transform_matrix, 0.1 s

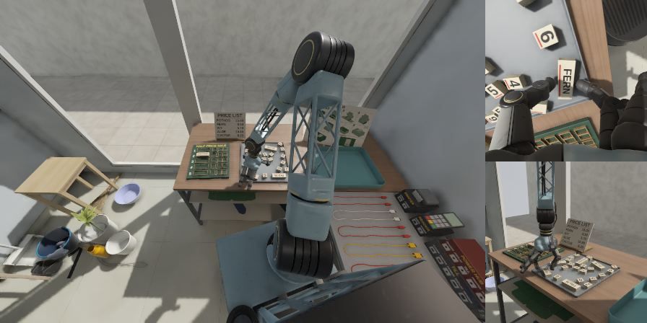R 566 -49 40, -2 2 -100, -75 67 3, 38, tips 0 -32 176, 30 125 156, 0 30 178, -30 119 162. Camera 12 182 908, 60 -18 -78, -29 -96 0
matrix: -0.666 -0.746 -0.024 0.566 -0.746 0.665 0.019 -0.049 0.001 0.030 -1.000 0.040; gripper: 0.038; thumb: 0.000 -0.032 0.176; index: 0.030 0.125 0.156; middle: 0.000 0.030 0.178; ring: -0.030 0.119 0.162

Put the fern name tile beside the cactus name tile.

matrix: -0.666 -0.746 -0.023 0.566 -0.746 0.666 0.018 -0.049 0.002 0.029 -1.000 0.033; gripper: 0.031; thumb: 0.000 -0.029 0.176; index: 0.030 0.119 0.161; middle: 0.000 0.025 0.177; ring: -0.030 0.122 0.160
